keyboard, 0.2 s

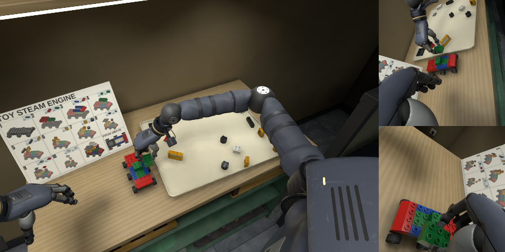R -147 710 536, 0 100 0, -97 0 -23, 14, tips 16 26 124, 18 66 126, 7 45 63, -10 43 56, -22 42 50. L -325 564 238, 0 100 0, -53 0 -85, 96, tips 15 12 123, 21 -106 124, 4 -106 125, -13 -107 122, -28 -104 102. Base. Camera 818, 1 71 71, 100 -2 0

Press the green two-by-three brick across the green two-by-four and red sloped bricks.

R> a16 f2 s27 q10 x14 thumb 2 1 0
